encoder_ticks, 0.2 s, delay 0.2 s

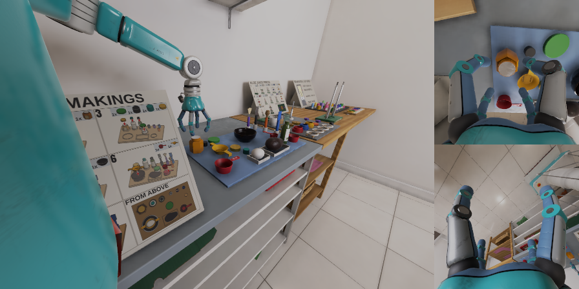R joints 88 88 -62 104 -70 103 130, 410 -389 354, 0 0 -100, 1 100 0, 126, tips 0 -73 123, 72 0 123, 0 72 123, -72 0 123. L joints 67 91 -87 90 -79 65 58, 420 543 106, 0 -1 -100, 69 72 0, 72, tips 0 43 123, 43 0 123, 0 -43 123, -42 0 123. Torso joints 427. Base. Head 50 25. Camera 136 70 292, 58 69 -42, 76 -64 0
3047,3044,1343,3236,1248,3225,3531,126,0,-73,123,72,0,123,0,72,123,-72,0,123,2816,3079,1053,3077,1150,2782,2703,72,0,43,123,43,0,123,0,-43,123,-42,0,123,427,0,0,2048,2615,2333

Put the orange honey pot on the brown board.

3047,3044,1343,3236,1248,3225,3531,126,0,-73,123,72,0,123,0,72,123,-72,0,123,2778,3045,1045,3052,1137,2738,2684,73,0,42,123,43,0,123,0,-43,123,-42,0,122,427,0,0,2048,2615,2333
